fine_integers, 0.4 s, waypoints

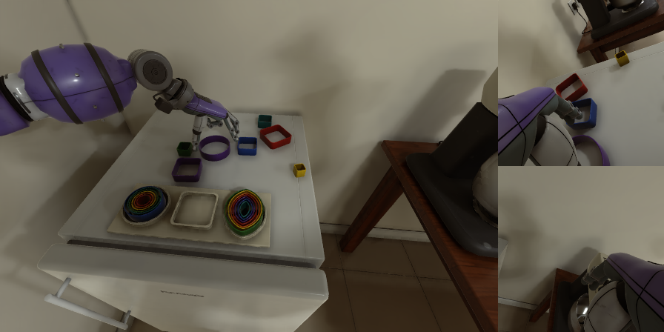R 469 -201 425, 0 0 -100, 100 0 0, 96, tips 15 -12 123, 21 106 124, 4 106 125, -13 107 122. L 534 306 59, -1 0 -100, -79 61 1, 96, tips 15 9 124, 24 -103 125, 7 -103 125, -10 -40 66. Base. Head 26 45. Camera 178 35 401, 64 31 -70, 44 -90 0
46864,-20128,42511,-22218,-22204,-18,9600,1494,-1203,12306,2111,10564,12424,395,10632,12532,-1255,10668,12163,53363,30595,5932,13753,-28158,-49,9600,1516,898,12374,2366,-10269,12535,660,-10325,12546,-991,-3993,6566,0,0,0,4506,7813

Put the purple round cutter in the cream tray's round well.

46832,-20119,42572,-22215,-22209,-19,9600,1492,-1200,12307,2112,10562,12425,393,10631,12533,-1256,10666,12164,55504,32927,4757,14272,-27992,-33,9600,1511,901,12372,2360,-10264,12540,655,-10345,12544,-991,-4003,6551,-4,24,-3,4534,7814
